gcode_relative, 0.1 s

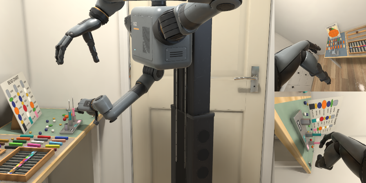R 279 -403 85, -32 -76 -57, 79 -55 29, 13, tips 17 26 107, 26 67 109, 6 44 75, -13 40 67. L 463 274 471, 6 -1 -100, -100 0 -6, 96, tips 17 13 122, 29 -106 123, 6 -107 125, -18 -107 121. Base. Camera 722 1417 639, -36 -90 -23, -93 38 -2

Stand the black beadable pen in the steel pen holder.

T1 G91 G1 X-16.7 Y-3.6 Z-0.4 A3.8 B-1.8 C-0.2 S13.1
T2 G91 G1 X-0.4 Y0.4 Z0.3
